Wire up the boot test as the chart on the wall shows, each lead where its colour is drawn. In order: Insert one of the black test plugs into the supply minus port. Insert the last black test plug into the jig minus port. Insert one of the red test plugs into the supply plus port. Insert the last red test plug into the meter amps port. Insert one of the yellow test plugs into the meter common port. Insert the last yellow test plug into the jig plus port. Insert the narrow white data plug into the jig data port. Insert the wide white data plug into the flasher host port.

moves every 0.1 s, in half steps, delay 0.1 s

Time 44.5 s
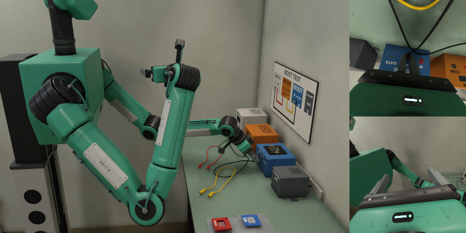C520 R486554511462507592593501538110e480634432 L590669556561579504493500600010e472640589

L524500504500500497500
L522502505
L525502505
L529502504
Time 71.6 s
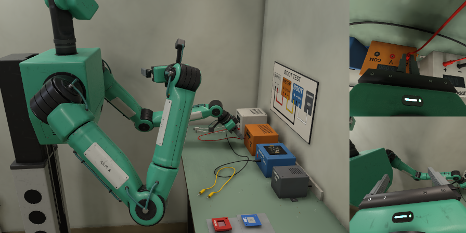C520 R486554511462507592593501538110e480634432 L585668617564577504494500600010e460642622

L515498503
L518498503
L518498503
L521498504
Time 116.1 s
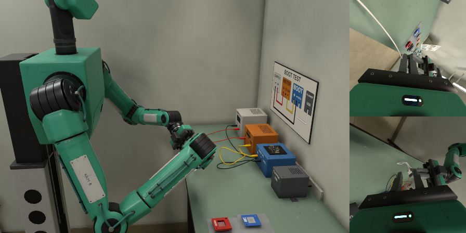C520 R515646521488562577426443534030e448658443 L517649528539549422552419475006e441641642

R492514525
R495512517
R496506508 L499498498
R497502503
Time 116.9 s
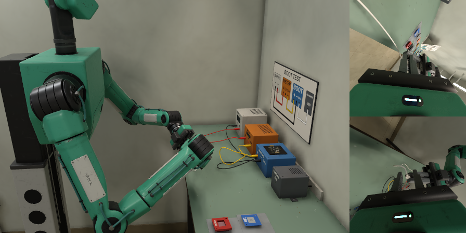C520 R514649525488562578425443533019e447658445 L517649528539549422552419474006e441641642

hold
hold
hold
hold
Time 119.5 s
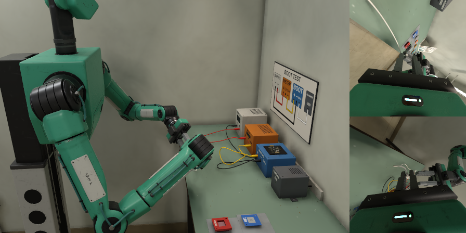C520 R515649526489562578425444534011e447658445 L514644539545548425558420484024e433639650

R540512514491518495500 L498492538487466516500
R558518520487526490500 L500494538487466516500
R566522524486530489500 L503496539487466516500
R570522526484532490500 L504496540487464516500
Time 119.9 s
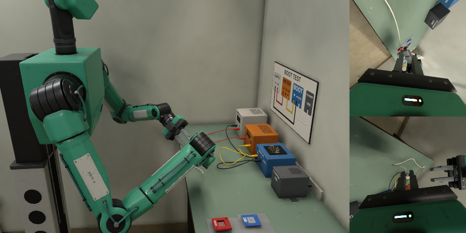C520 R526653530505569572429451551011e451658449 L514643547557547433568427507024e423643649

R569520524484532490500 L504498540489464514500
R567520522483532488500 L505500537489466514500e457532466
R569520524484532487500 L505502537489466514500
R569520524484532487500 L506504539489466514500
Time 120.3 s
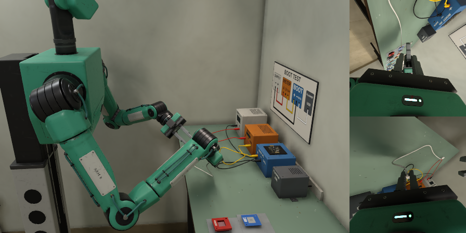C520 R541658535525575561440463571011e456656456 L515643556567549445571436530024e413649642

R569520521484532490500 L506504539487468513500
R569518521484532490500e523488554 L505502532489472512500
R567518522483532488500 L504502527492478509500
R565518522483532488500 L503502526497488505500
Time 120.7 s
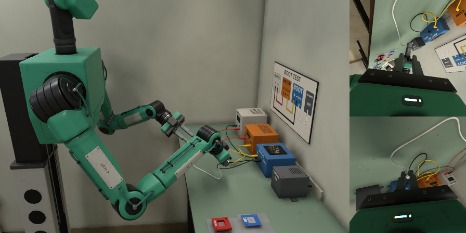C520 R555662540543579544456476586011e461654467 L516644563573551455568446549024e407653637

R565520519483532488500 L501502520
R565520519486532489500 L499500508
R566520518486532489500 L498498501
R565520517484532490500
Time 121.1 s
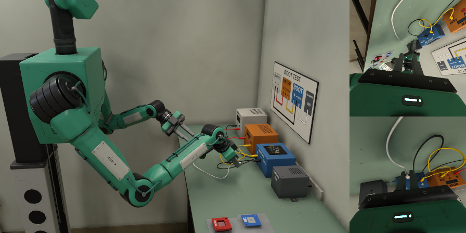C520 R570667545557579523475489596011e466649478 L517645566574552456567446551024e407652638

R559518512484528490500
R548516508488524492500
R535514502492516494500
R526512500
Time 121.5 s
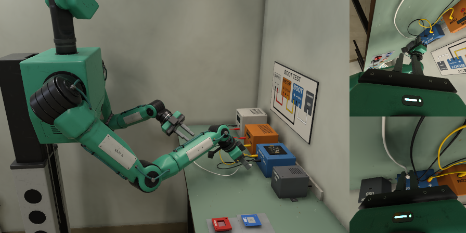C520 R581671547564577505492500600011e472642487 L517645566574551456567446551024e407652638

R517508499499502498500
hold
R500498500
hold
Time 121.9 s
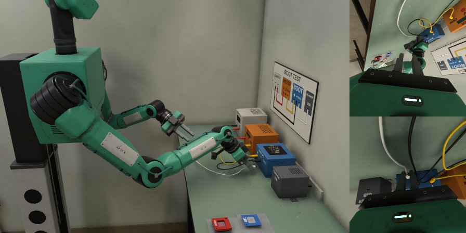C520 R583672547564577504493500600011e474641488 L517645566574551456567446551024e407652638

hold
hold
hold
L499498496
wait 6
R498490491500500497500
R497482484502500496500
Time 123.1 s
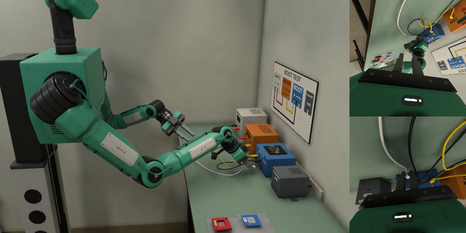C520 R583672547564577504493500600011e474641488 L517645566574551456567446551024e407652638

R499482483
R499488486
hold
R497496497
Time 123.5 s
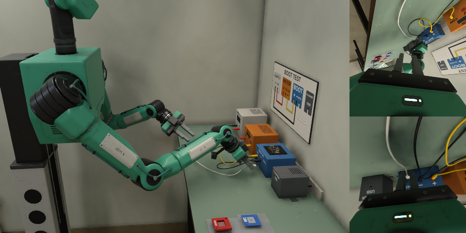C520 R583669544565575505493500600011e473642486 L517644566574551456567446551024e407652638

hold
hold
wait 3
R500498497
R505496493
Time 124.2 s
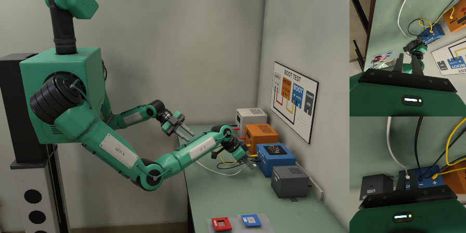C520 R583669544565576505493500600011e473642486 L517645566574551456567446551024e407652638

R509496492
R509496492
R508494494
R508494494
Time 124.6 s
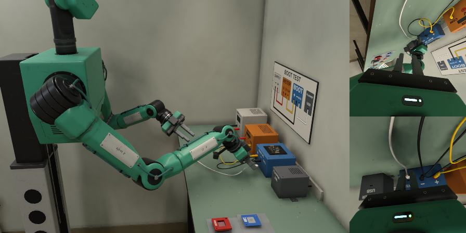C520 R585669543565576505493500600011e475641486 L517645566574551456567446551024e407652638

R508494494
R509496495
R510498497
R510498500
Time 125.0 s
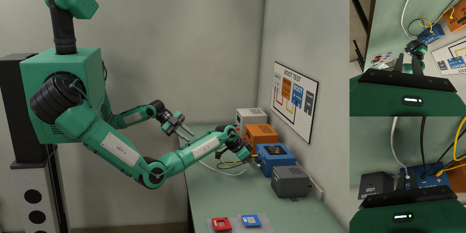C520 R588669542565576505493500600011e476640486 L517645566574551456567446551024e407652638

R510496500
R509496498
R509498498
R512496498
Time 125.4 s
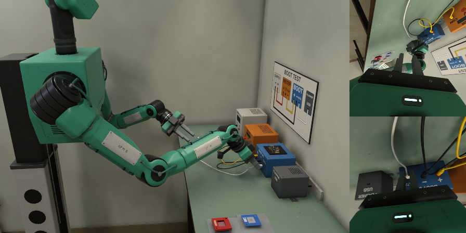C520 R590668543565576505493500600011e478638487 L517645566574551456567446551024e407652638

R512496498
R514498499 L499500498
R519498498
R522498498
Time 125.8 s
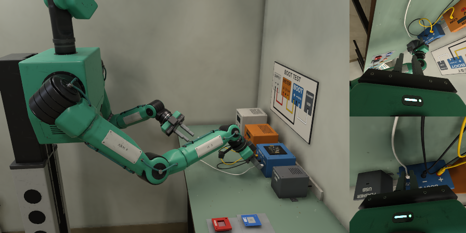C520 R591668543565576505493500600011e479636488 L516644566574551456567446551024e407652638

R523498499
R524498498
R502500499500500500500
R502498499500498497500
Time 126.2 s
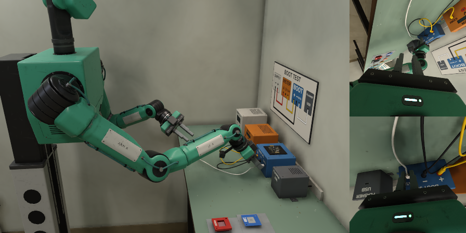C520 R591668543564577504494500600011e480636488 L516645566574551456567446551024e407652638

hold
hold
hold
hold
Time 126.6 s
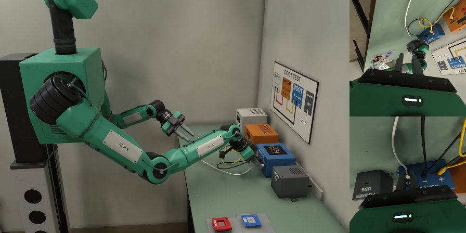C520 R591668543565576504493500600011e479636488 L517645566574551456567446551024e407652638

R499498498500500500500
hold
hold
hold
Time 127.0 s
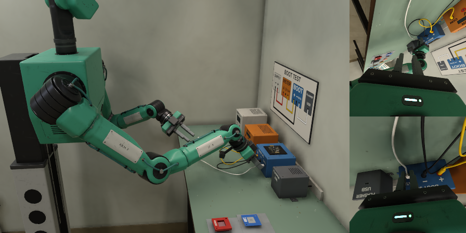C520 R591668543565576504493500600011e479637488 L517645566574551456567446551024e407652638

R499498498500500500518 L500502500501500502500
R499498498502498499500 L506516511507502505500
R500498497502498496500 L517532525513504510500
L527550543521506516500
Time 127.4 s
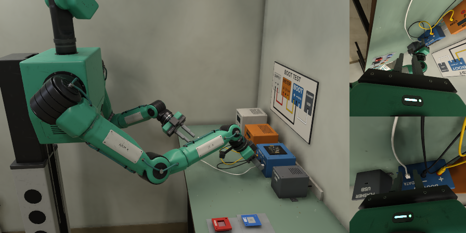C520 R591668543565575505493500600029e479637487 L519648568571556458570446547024e409651641

R496494498 L534564557526508523500
R487478497 L537566571527510527500e557462541
R477462493 L535560575526510528500
R459448484 L529552577523512528500
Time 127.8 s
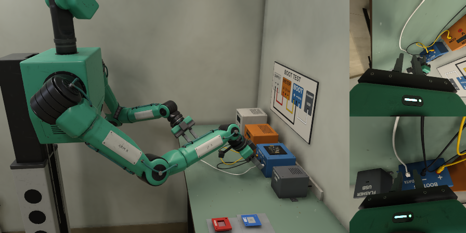C520 R589665542566575505493500600029e477638486 L526662583557575465582453533024e420643649

R441442478 L526544582521514529500
R430446472 L521534586518516529500
R425456465 L518524591514518530500
R422464458 L515514594510520531500e546462522
